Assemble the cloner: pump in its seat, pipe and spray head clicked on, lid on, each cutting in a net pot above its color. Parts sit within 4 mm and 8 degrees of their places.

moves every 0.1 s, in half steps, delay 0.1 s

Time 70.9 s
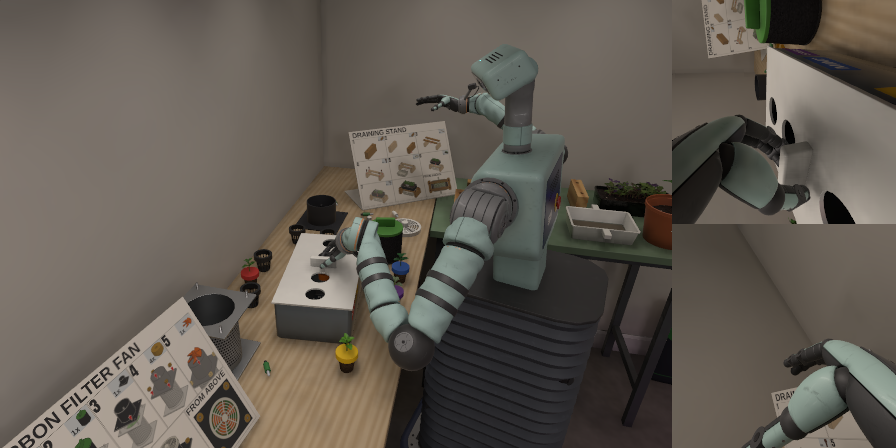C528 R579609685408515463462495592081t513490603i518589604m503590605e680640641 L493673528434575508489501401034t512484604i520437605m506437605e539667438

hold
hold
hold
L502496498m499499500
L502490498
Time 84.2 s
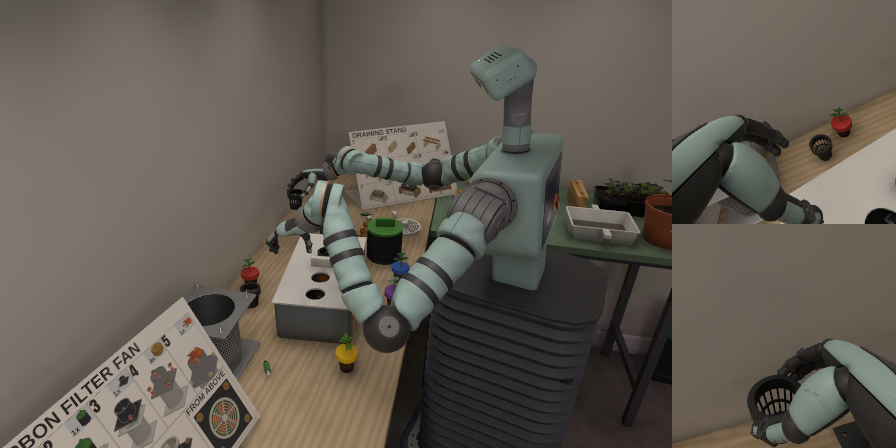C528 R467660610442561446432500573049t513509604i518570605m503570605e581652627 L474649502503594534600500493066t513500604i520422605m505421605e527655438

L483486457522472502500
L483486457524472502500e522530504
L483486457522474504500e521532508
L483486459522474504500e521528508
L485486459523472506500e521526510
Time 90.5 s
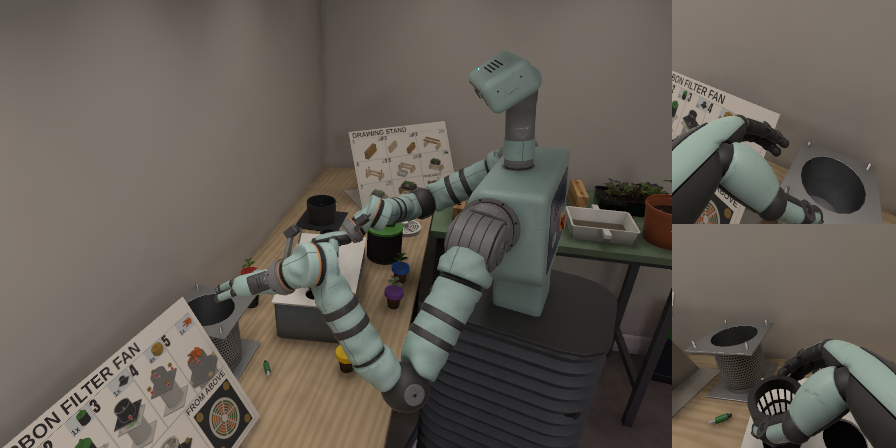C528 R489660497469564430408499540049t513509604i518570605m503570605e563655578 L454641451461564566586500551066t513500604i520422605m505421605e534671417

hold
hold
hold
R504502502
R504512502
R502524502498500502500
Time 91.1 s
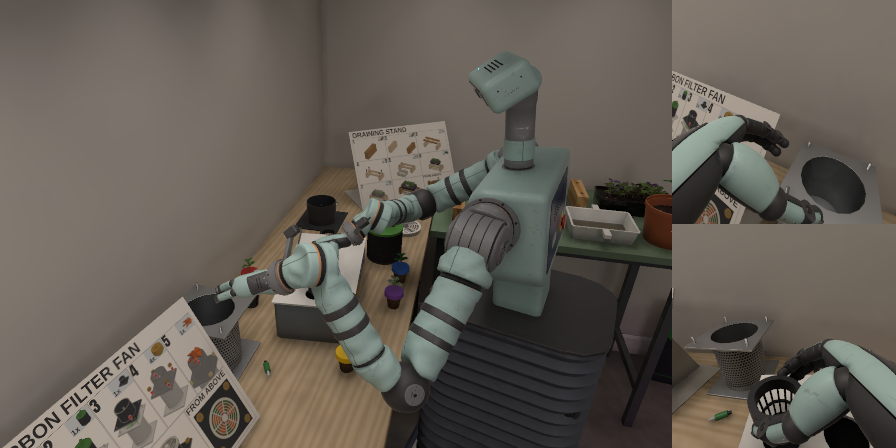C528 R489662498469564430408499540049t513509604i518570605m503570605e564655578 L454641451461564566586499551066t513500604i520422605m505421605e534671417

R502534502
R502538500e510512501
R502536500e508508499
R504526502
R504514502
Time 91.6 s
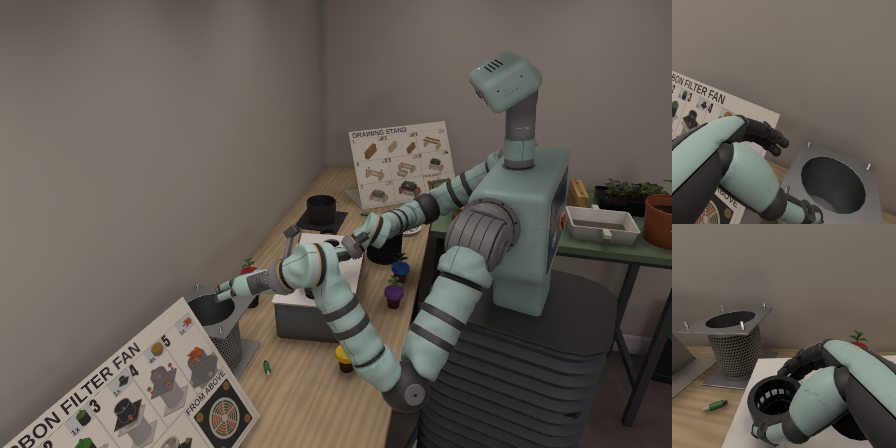C528 R488672497468564430408498540049t513509604i518570605m503570605e567659578 L454641451461564566586500551066t513500604i520422605m505421605e534671417

R502506502
hold
hold
Rt501505500i500496500m500499500 Lt499503500i500497500m500497500
Rt500501500i500500501m499500500
Rt500499500i500501500m500501500
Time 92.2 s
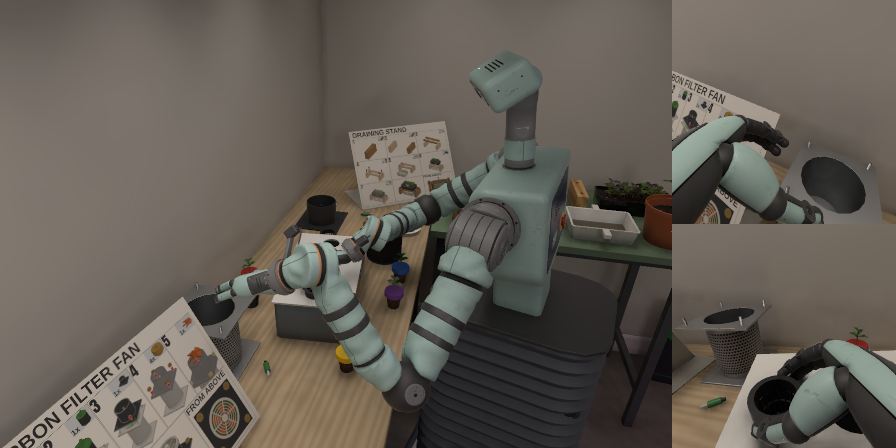C528 R488674498468564430408498540049t513508604i518570606m504570605e568660578 L454641451461564566586500551069t513502604i520420605m505420605e535671417

Rt500498500i500501500m500502500
Rt500498500i500502499m500503500
Rt500497500i500503500m500504500
Rt500493500i500508500m499509500
Rt500494500i500506500m499509500
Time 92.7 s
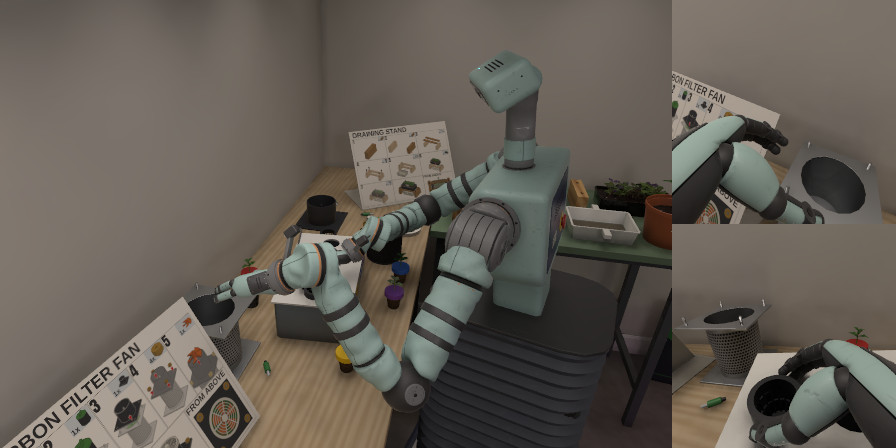C528 R488674498468564430408498540056t513505604i518574606m504573605e568660578 L454641451461564566586499551072t512503604i520419605m506419605e535671417

Rm499509500
hold
R502492500 L502498506
R504482502 L501500514498502498500
R505470510m500498500 L498504528494506496500
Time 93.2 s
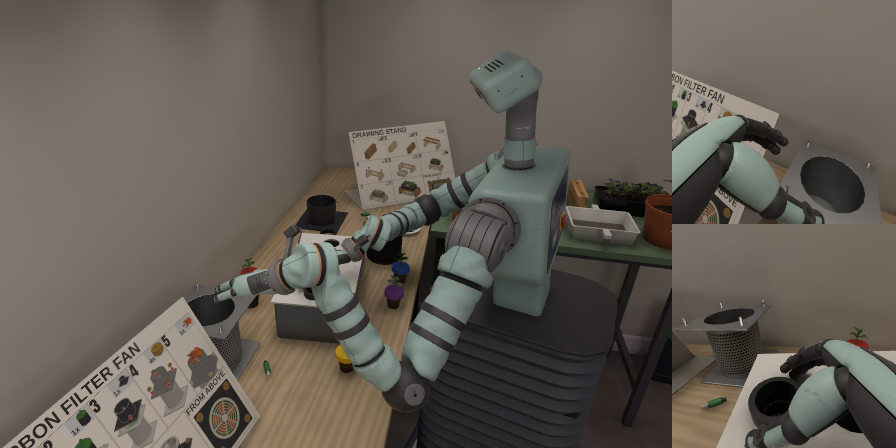C528 R488673498468564430408498540069t513500604i518579605m503583605e568660578 L454641451462565566586499551072t512503604i520419605m506419605e535671417

R504460522m500496500 L493508545492510497500
R507456538500502500500 L489512565490512495500
R511456557500504500500e504484546 L487518583485514493500
R512464579500504500500e513484561 L485522595483518493500
R514480595500504500500e528488570 L486524599481518493500
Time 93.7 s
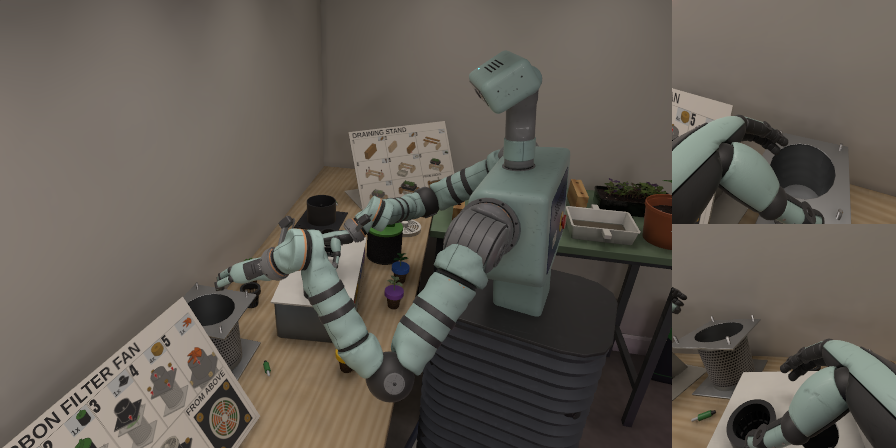C528 R490663508467564430409498542067t513500604i518579605m503579605e568657585 L451646468473573562591500541072t512503604i520419605m506419605e528669421

R514490603500504500500e538490573 L486522599481518493500
R514494605500506500500e544490573 L486522599481520493500
R516496605 L486522599482520495500
R516496605500504498500 L484524600482518495500
R514498605500506498500 L486526597482518497500
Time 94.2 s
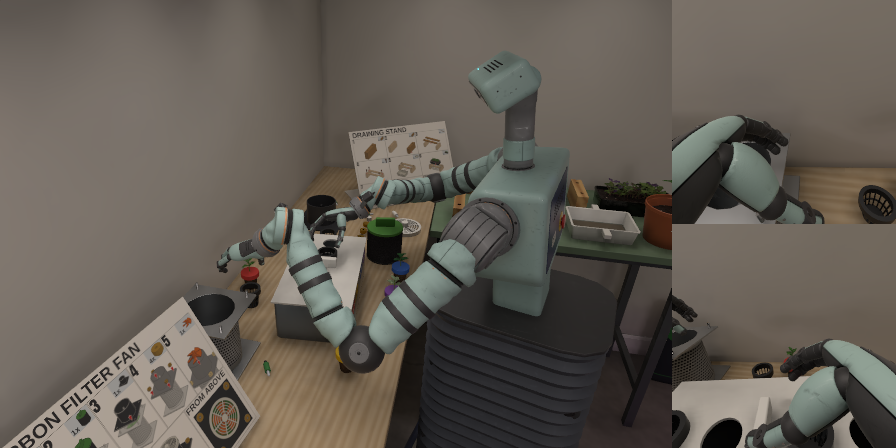C528 R493661537464564432411498545067t513500604i518579605m503579605e579654605 L446654495488585551597500524072t512503604i520419605m506419605e515665435

R514498607500506500500 L487530591482520497500
R514496607500504500500e557468558 L488540579482518497500
R514498607502504500500e554462554 L493552563484518499500
R514496605502506500500 L497556542486516499500
R516496605500506498500 L498556522488512499500
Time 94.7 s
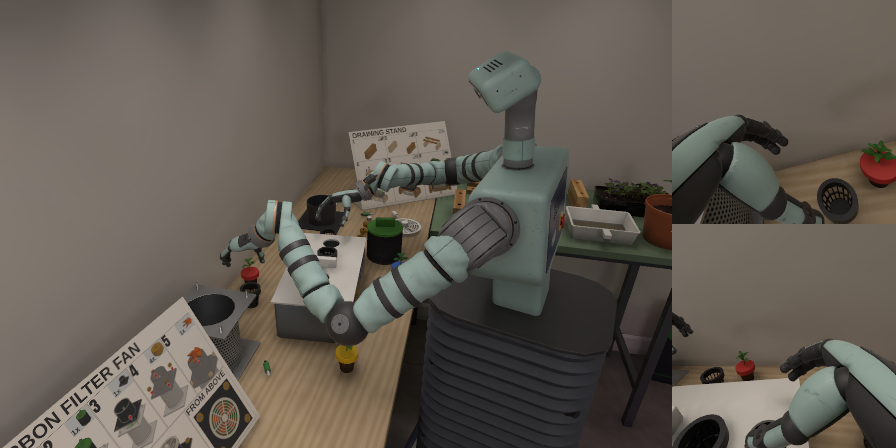C528 R496661567461565434413499550067t513500604i518579605m503579605e595647622 L443667516498593536600500507072t512503604i520419605m506419605e508662450

R514500603500506498500 L499544510492508501500
R514508599 L502530504496506500500
R514520597500504500500 L502516500
R513532593500506500500 L502504500
R510546581502506500500
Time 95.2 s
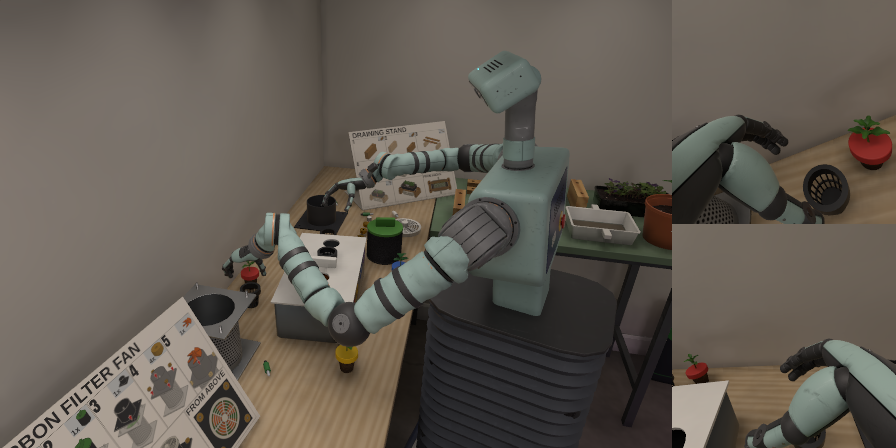C528 R500665596459565436416500554067t513500604i518579605m503579605e609639630 L442677519500595531600500501072t512503604i520419605m506419605e509663451

R508558572502506498500
R507558558
R505550542500504500500
R502538526
R499522512502502500500
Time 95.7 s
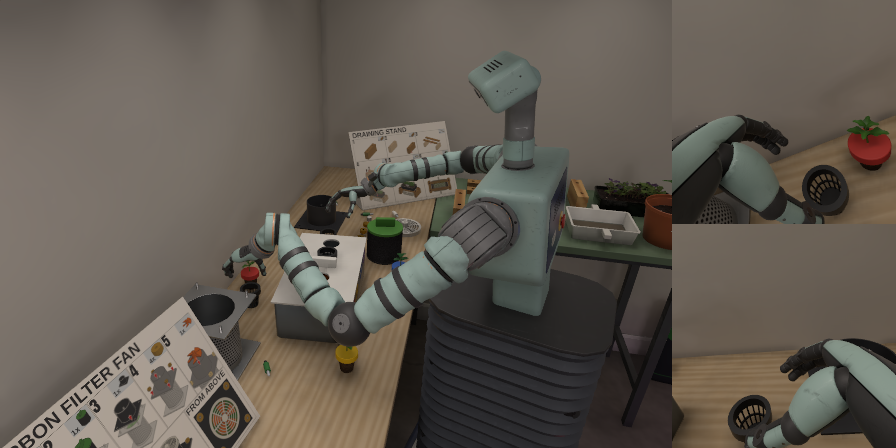C528 R501680613457565438418500557067t513500604i518579605m503579605e613640631 L442677519500595531600500501072t512503604i520419605m506419605e509663451

R500510504
R502502500
hold
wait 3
R500496496 L500498496
hold
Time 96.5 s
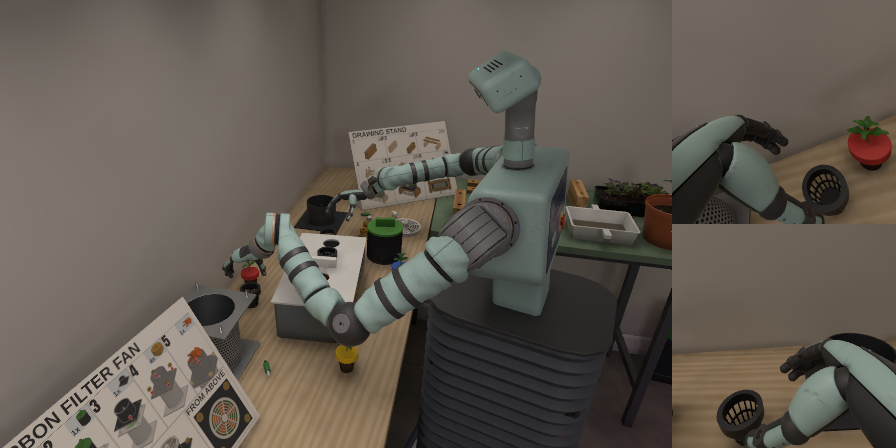C528 R501682614456566438418500558067t513500604i518579605m503579605e612642630 L442677519500595531600500501072t512503604i520419605m506419605e509663451

R502496496
hold
L502496498
L502498498
L502506500
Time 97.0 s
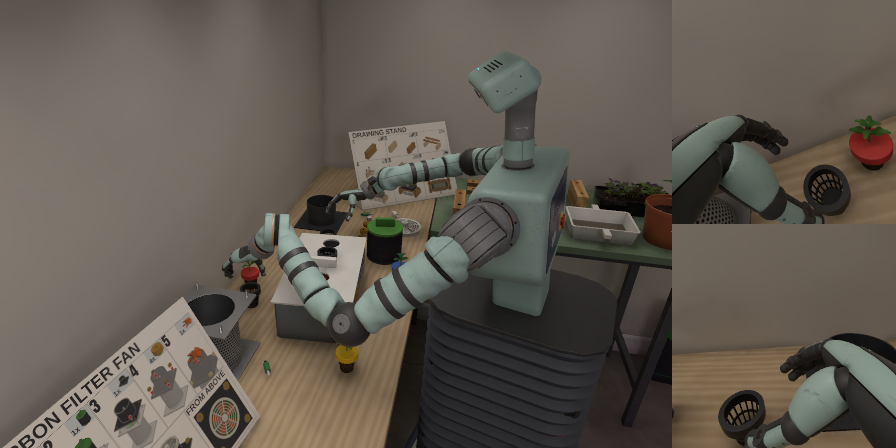C528 R501682613456566438418500558067t513500604i518579605m503579605e612642630 L442677519500595531600500501072t512503604i520419605m506419605e509663451

L502514504
L503528510
L501542514
L501546516500500502500
L501544514
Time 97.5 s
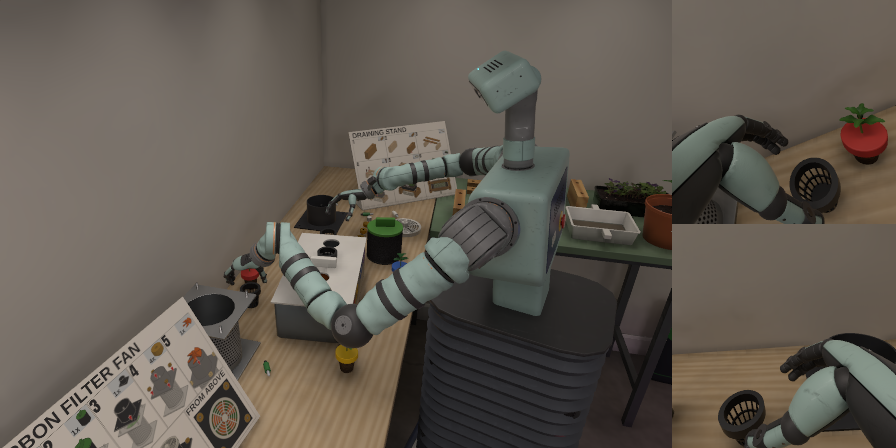C528 R501682613456566438418500558067t513500604i518579605m503579605e612642630 L442685521500595531600500501072t512503604i520419605m506419605e511665452

L503532510
L502520506
L502508500
hold
hold
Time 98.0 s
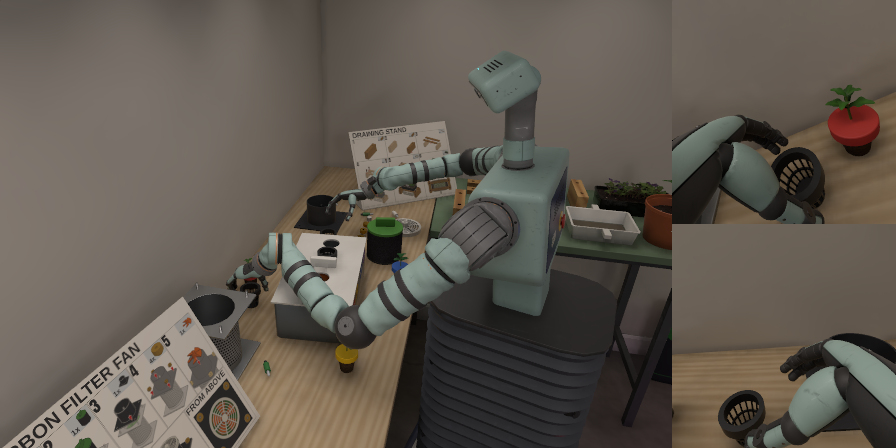C528 R501682613456566438418500558067t513500604i518579605m503579605e612642630 L442692523499595531600500501072t512503604i520419605m506419605e513667453

hold
Lt500494500i500507500m500506500
Lt500489500i500513500m500511500
Lt500488500i500513500m500512500
Lt500489500i500506500m500511500
Lt500501500i500501500m500505500
Lt500499500i500502500m500500499
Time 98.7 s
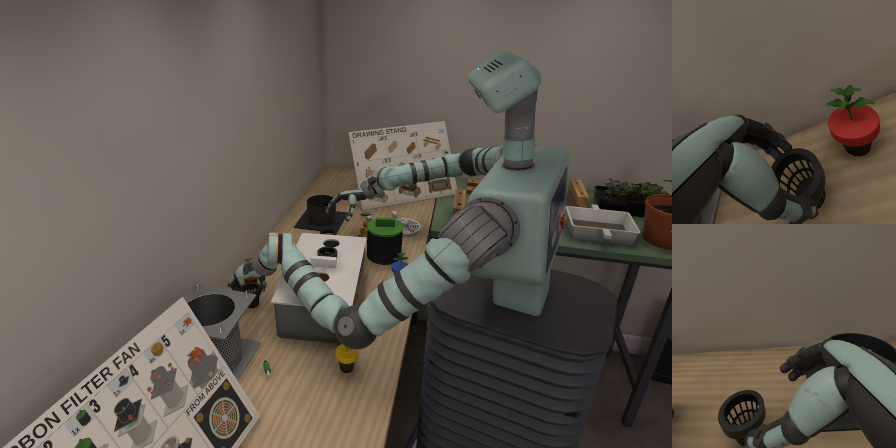C528 R501682613456566438418500558067t513500604i518579605m503579605e612642630 L442692523499595531600500501051t512494605i520430605m505430605e513667453

Lt501494500i499504500m500501499
Lt501488499i499505500m500503499
L502492500t501488500i499506500m500504500
L504482498500502500500t500488500i500507500m500505500
L510464497500506500500t500489499m500506499
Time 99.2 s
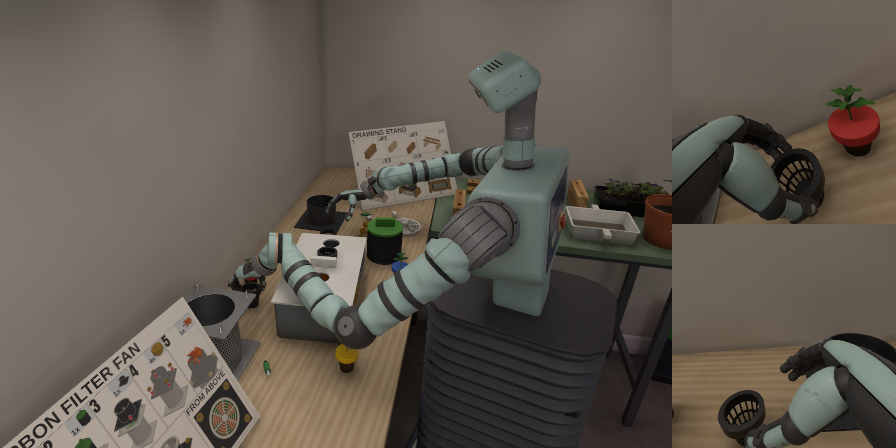C528 R501682613456566438418500558067t513500604i518579605m503579605e612642630 L442692523499595531600500501049t513492604i520430605m505431605e513667453

L520442494500512500500m500506499
L532424493500520500500
L539414491500528500500
L545408490500534500500
L549406490500534498500
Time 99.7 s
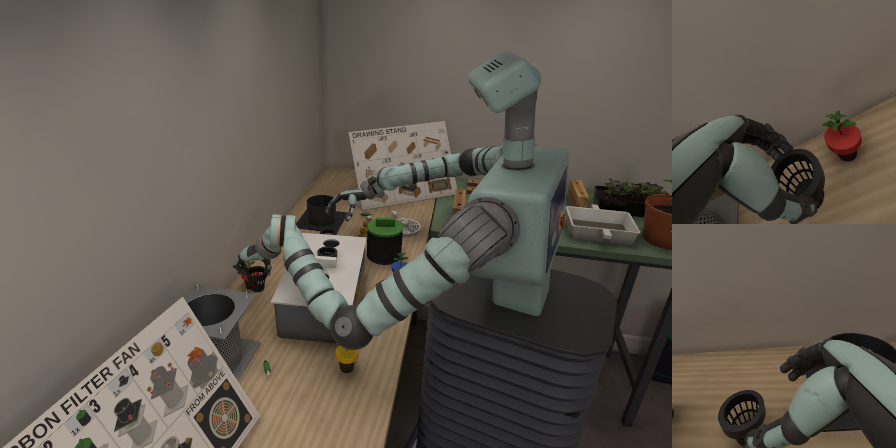C528 R501682613456566438418500558067t513500604i518579605m503579605e612642630 L448676522503595531599501486048t512492604i521431605m506432605e510664450

L553412490500534498500
L559422489500536500500
L567440487500536500500
L581462484500536498500
L591482481500536498500
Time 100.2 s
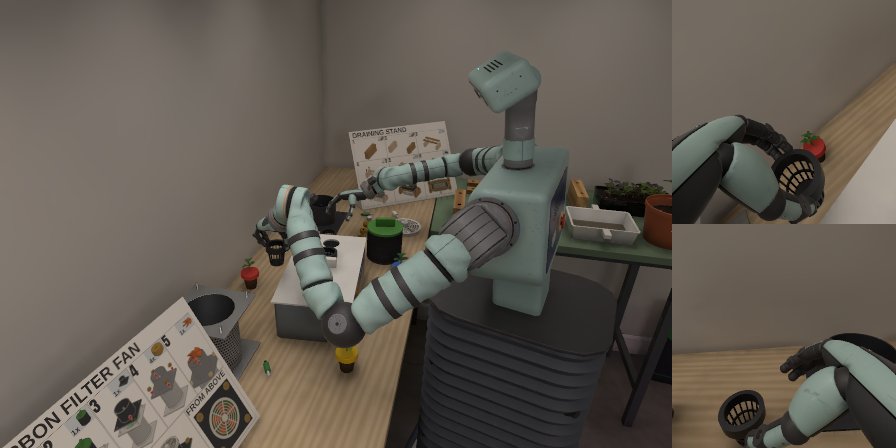C528 R501682613456566438418500558067t513500604i518579605m503579605e612642630 L464654519513595528589502455048t512492604i521432605m506432605e506657443

L593498481500536498500
L585514483500532498500e526520472
L567528489500526498500e531530484
L546532492500518498500e527528490
L526526496500510498500e520522496
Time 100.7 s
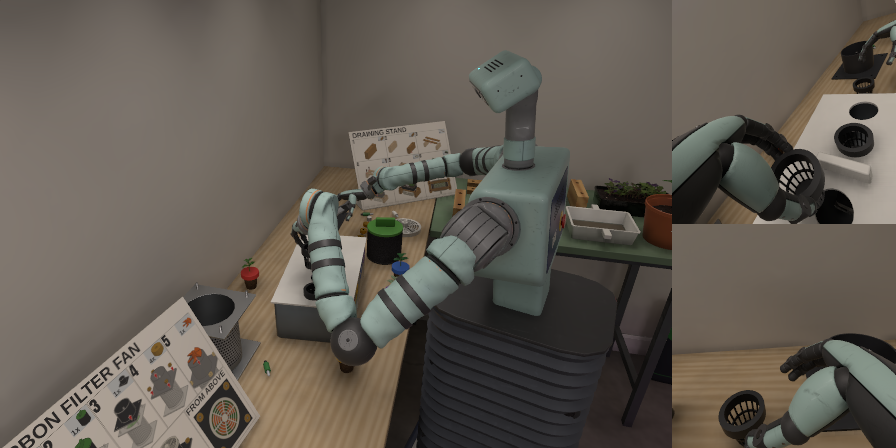C528 R501682613456566438418500558067t513500604i518579605m503579605e612642630 L487656515520595523572501430048t512492604i521432605m506432605e512661433

L512516497500506498500
L504506498
hold
hold
R498502494t500497500i500503500m500502500 L502504500502500500500
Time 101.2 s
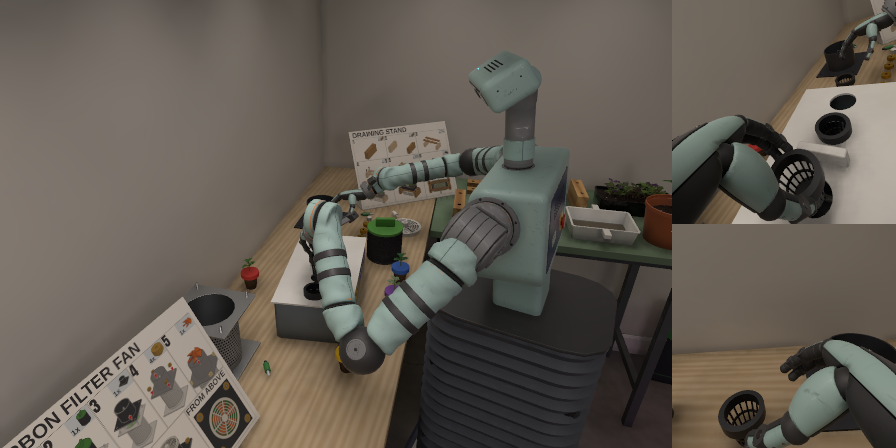C528 R501682613456566438418500558067t513500604i518579605m503579605e612642630 L490660514522595521568501426048t512492604i521432605m506432605e515664432

R493510487 L500512500506500500500
R486520475i500502500m500502500 L500524500508500499500
R482528469 L502534500506500502500
R479532466 L502538500e537534509
R479530466 L502536498e533528509
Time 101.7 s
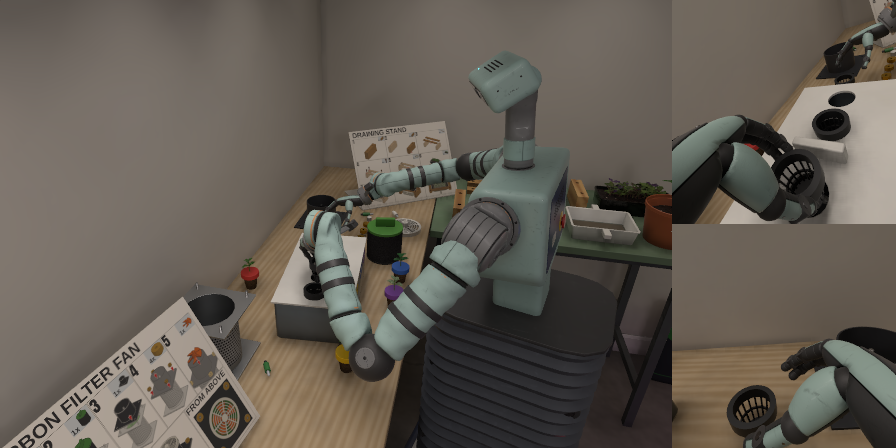C528 R498687609456566438418500558072t513497604i518582605m503581605e609646627 L490666515522594525568504426048t512492604i521432605m506432605e521670433

R484522475 L502528498
R491512483 L502516500
R497504490 L502506500
hold
R502496500
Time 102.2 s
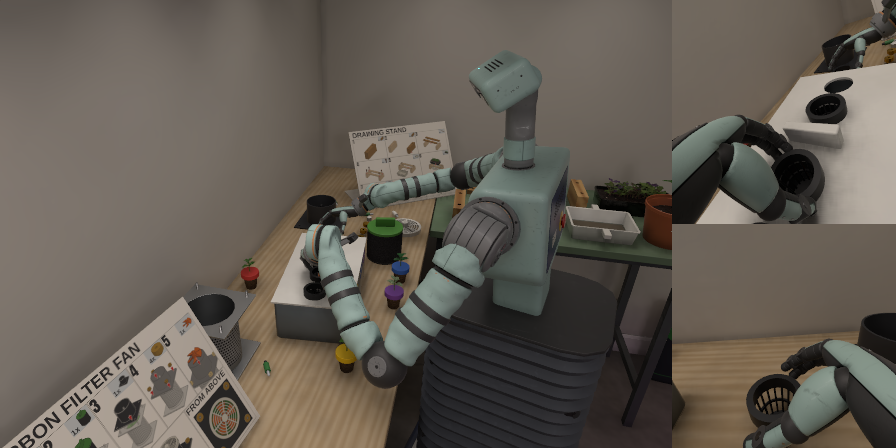C528 R494693603456566438418500558072t513497604i518582605m503581605e604651623 L490673515522594526568504426048t512492604i521432605m506432605e526674434

hold
Rt500503500i500497500m500497500 Lt501491500i499505500m500503500
Rt500509500i500492500m500491500 Lt500497500i500502500m500501500
Rt500512500i500488500m500488500 Lt500501500i500499500m500499500
Rt500512500i500489500m500488500 Lt500501500i500499500m500499500
Rt500502500i500499500m500499500 Lt500502500i500498500m500498500
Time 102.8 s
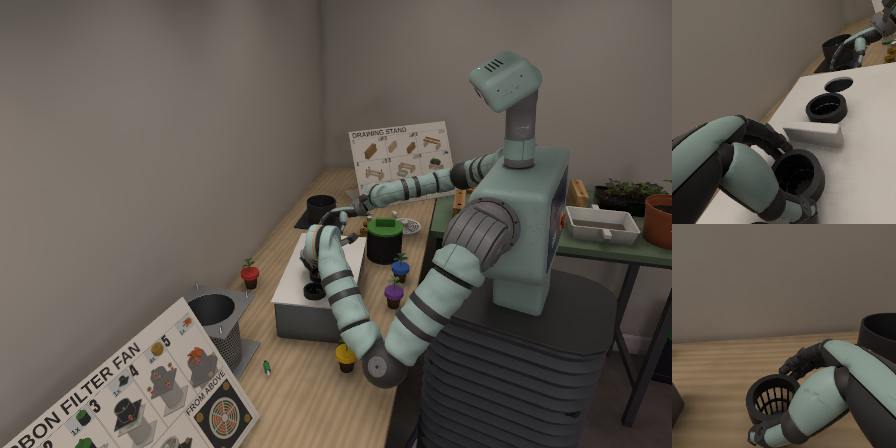C528 R494693603456566438418500558054t513506605i518572605m503572605e604651623 L490673515522594526568504427051t512494604i521430606m506430605e526674434

Rt500506500i500498500m500499500 Lt500502500i500498500m500498500
Rt500510500i500496500m500499500 Lt500505500i500493500m500494500
Rt500511500i500494500m500497500 Lt500506500i500492500m500492500
Rt500511499i500492499m500495499 Lt501504500
Rm500494499
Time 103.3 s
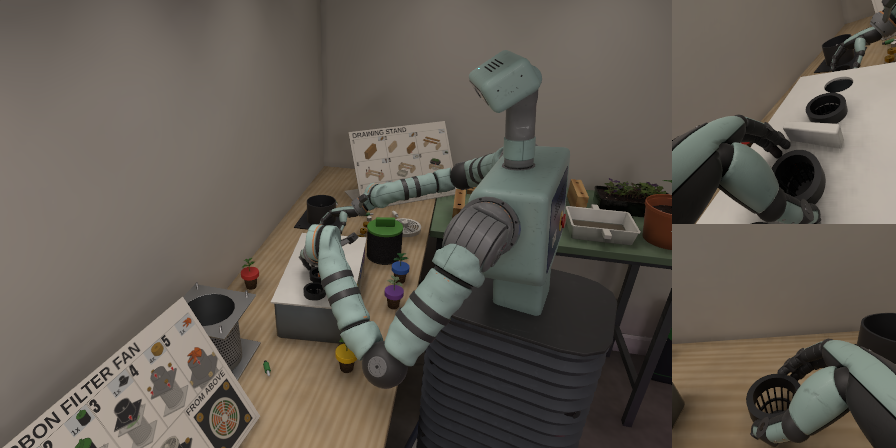C528 R494693603456566438418500558050t513509605i518571606m503571605e604651623 L490673515522594526568504427063t512499604i521423606m506424605e526674434

R502494498 L502496500i499499500
R502486496 L502488498
R504474494t501511499 L502480496
R503454486500498500500 L503468488502498498500
R504436472500494500500 L506458475506498494500
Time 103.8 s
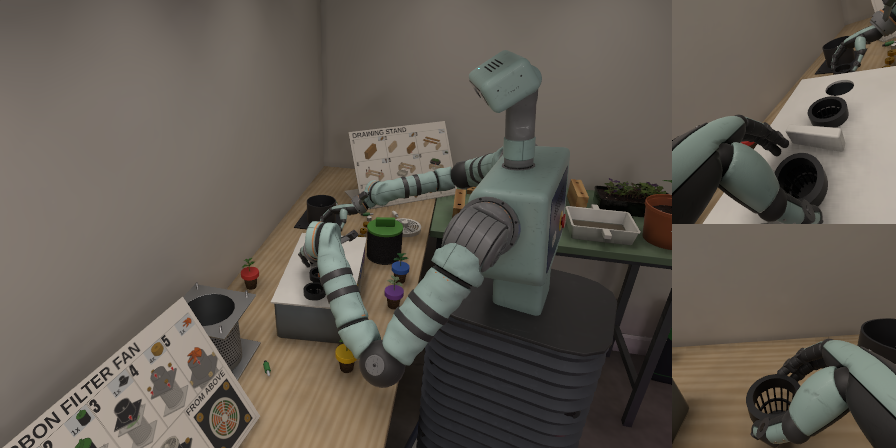C528 R494689602456566438418500558049t513508604i518570605m503570605e605651624 L490670514522594526568504427066t513500604i520421606m506421605e525673433

R505424459500492500500 L509456455507498491500e497482464
R506416451500490500500 L509462437509496489500e512486451
R506414443500490500500 L512474421513494485500e533492437
R505422437498490500500 L513486407515492483500e555498433
R506434429498488500500 L514494401515492483500e569502436
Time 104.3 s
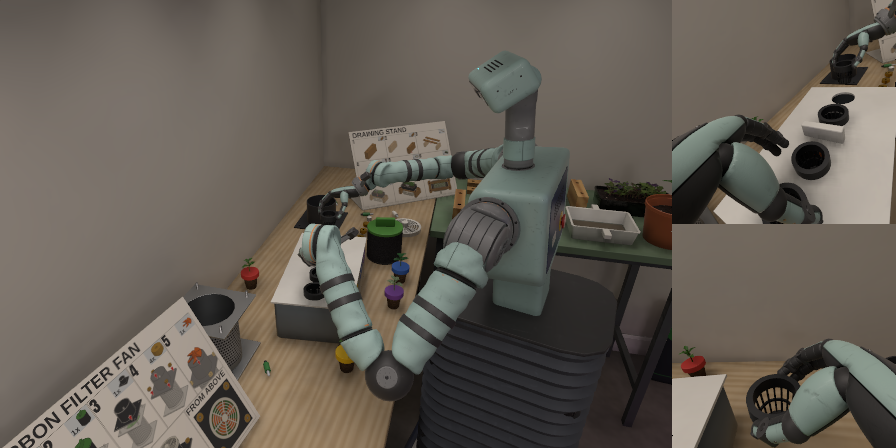C528 R495668590461566435414500551049t513508604i518570605m503570605e604644627 L492661499530588536572504430066t513500604i520421606m506421605e527669421

R508450421500488500500 L514500399515494483500e574502444
R509468413500490500500 L514508401515494483500e577504454
R509482411500490500500 L515518407515492483500e577508464
R508494421500490500500 L513532411515492485500e576510476
R505502439498492500500 L513544417513492487500e573512488
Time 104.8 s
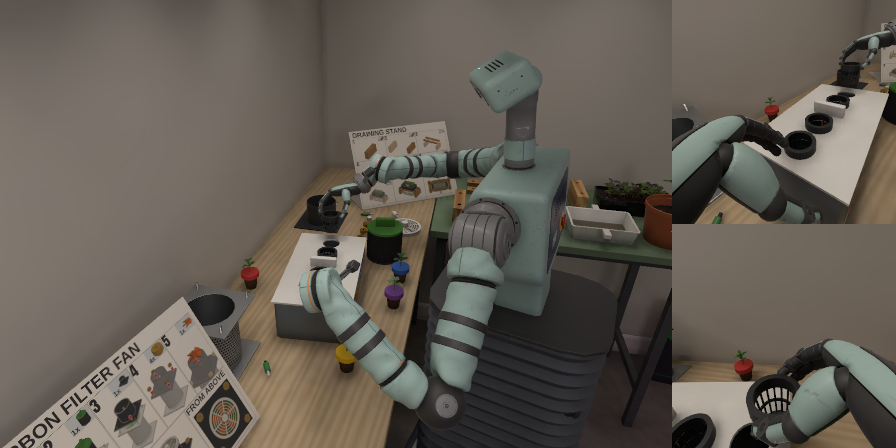C528 R497659567468566432409500542049t513508604i518570605m503570605e596642625 L496664472540576551577502436066t513500604i520421606m506421605e548670407

R505506463 L514554429507492489500e566514499
R505510482 L515562439502494494500e557516508
L514556453500494498500e543514511
L511544467496496500500e533512509
L509528481496498500500
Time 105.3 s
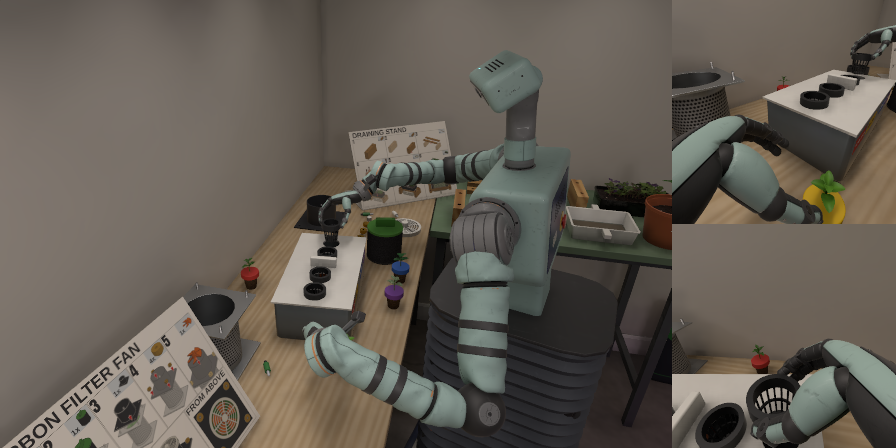C528 R497661560470565431408500540049t513508604i518570605m503570605e593646621 L499678455541571558581501442066t513500604i520421606m506421605e566674406

L507516491
L506506498498500500500
hold
hold
hold
hold
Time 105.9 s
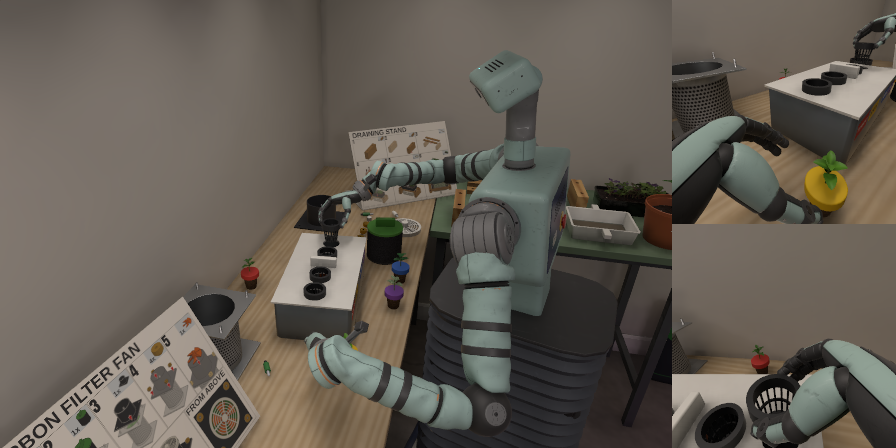C528 R497661560470565431408500540049t513508604i518570605m503570605e593646621 L500682453541572556581500442066t513500604i520421606m506421605e569675407

R504498502
L502498502
hold
L502496502
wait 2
R502504502502500502500 L506502506t500502500i500499500m500498500
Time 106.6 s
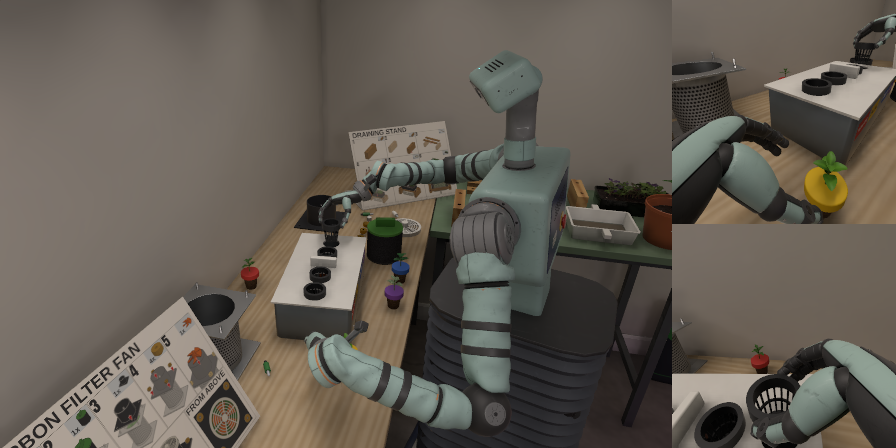C528 R497661560470565431408500540049t513508604i518570605m503570605e593646621 L500682454541572556581500442066t513500604i520421606m506421605e569675407

R502512500506500502500 L511510511
R504524500506500502500 L516522521t500501500
R504534500504500502500 L520532528
R502538500 L522534530500498502500e525526540
R502536500502500500500 L522532528e525524542
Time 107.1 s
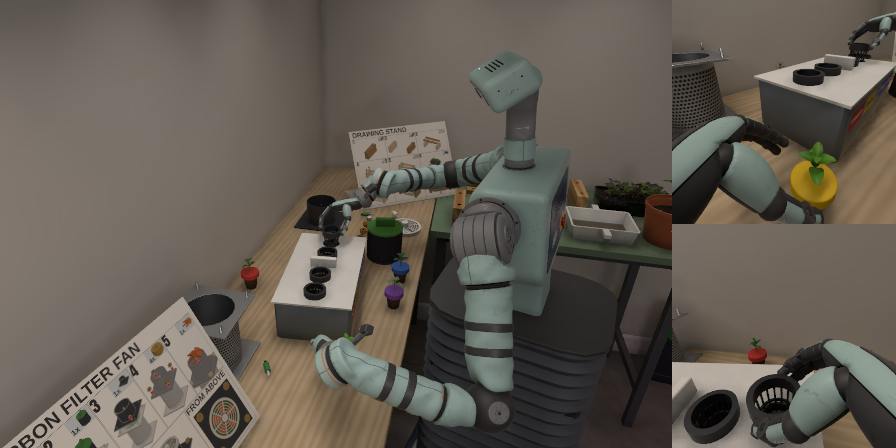C528 R497668560469568433408497540049t513508604i518570605m503570605e594649620 L504688459540572557581500442069t513502604i520420606m506420605e572678412

R502526500 L518524523e518516529
R502514500 L513514513e509508517
R502506500 L506506506
hold
hold
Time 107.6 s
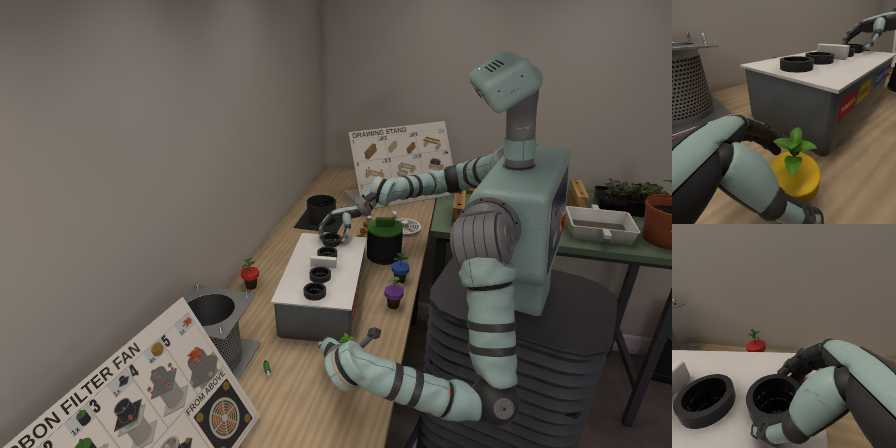C528 R497674560469568434408497540049t513508604i518570605m503570605e595652619 L507694463540572557582500443069t513502604i520420606m506420605e577682419

hold
Rt500505500i499497500m500498500 Lt500494500i500504500m500506500
Rt500501500i500500501m499500500 Lt500488500i500510500m500511500
Rt500499500i500501500m500501500 Lt500488500i500511500m500512500
Rt500499500i500502500m500502500 Lt500489500i500510500m500511500
Rt500498500i500502499m500503500 Lt500496500i500503500m500505500
Rt500498500i500503500m500503500 Lt500501500i500499500m499500500
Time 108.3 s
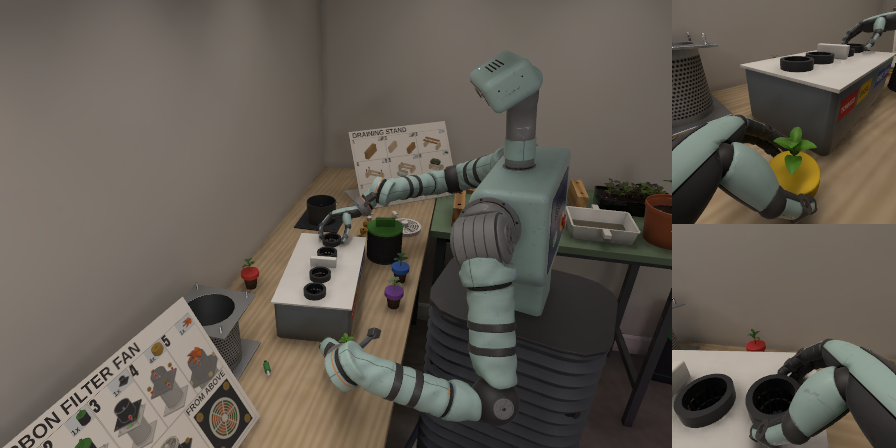C528 R497674560469568434408497540053t513506604i518571605m504571605e595653619 L507694463540572557582500443048t513491604i520431606m506431605e577682419

Rt500493500i500507500m499509500 Lt500496500i500500499m500502500
Rt500494500m499510500 Lt500491499i500503499m500504499
Rt500496500i500504500m499509500 Lt500488499i500505500m500506499
Rm499506500
R502494502 L502492502t500488499i500506500m500507499
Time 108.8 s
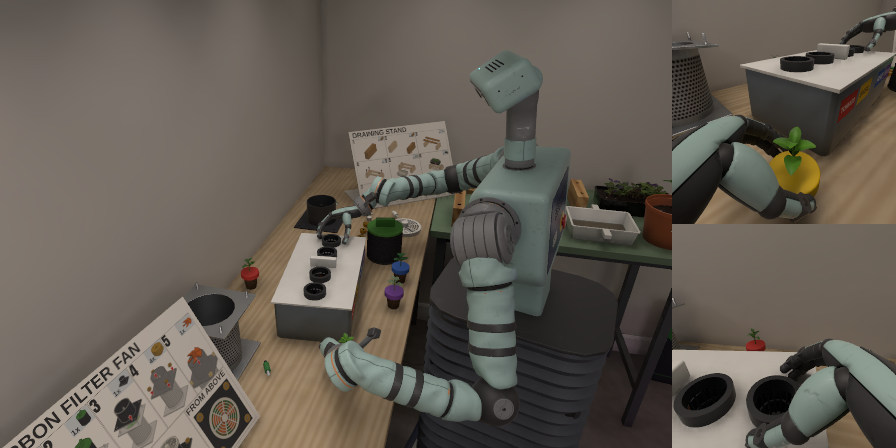C528 R497674560469568434408497540067t513500605i518578605m504580605e595653619 L507694463540572557582500443046t513490604i520431605m506431605e577682419

R504486502m499502501 L504484502
R506476506498502502500m500498501 L504468500
R511468515496506502500m500496500 L502448500
R518468527492510505500 L502428500e477478464
R527470540488514505500 L502410500e466470455
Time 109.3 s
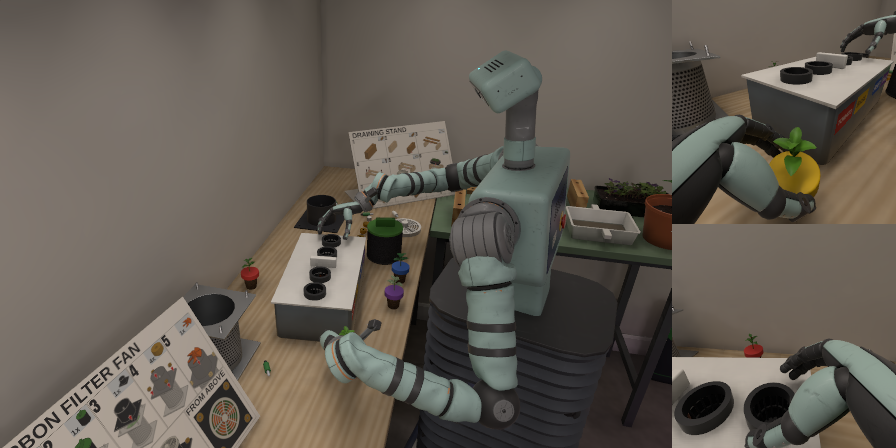C528 R498669562467567434409497542068t513500605i518579605m503581605e596651620 L507687463540572557582500443046t513490604i520432605m506431605e576680414

R534476553485520507500e558504520 L502398502e460462447
R539486563481524512500 L502396504e454456447
R541492567481524514500 L499404512e447458458
R544494569481526514500 L492420529
R544494569481526514500 L486440547
